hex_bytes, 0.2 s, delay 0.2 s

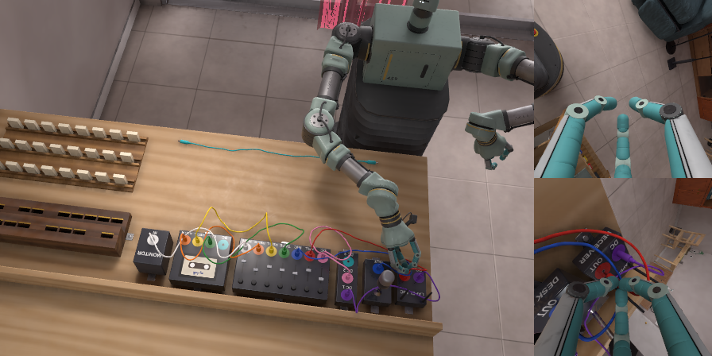R 428 1420 511, 37 64 -67, 15 -76 -64, 4, tips 0 -16 147, 6 -2 143, -8 2 144. L 774 1434 896, 53 85 3, 85 -53 5, 21, tips 0 19 147, 16 -10 147, -16 -9 147. Base. Camera 1511, 1 87 50, 100 -1 0

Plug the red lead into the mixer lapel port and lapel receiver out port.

8088067E9800800800FFF8008008008008008008008008008048017FF800800800D90800800800800800800800800800800800800
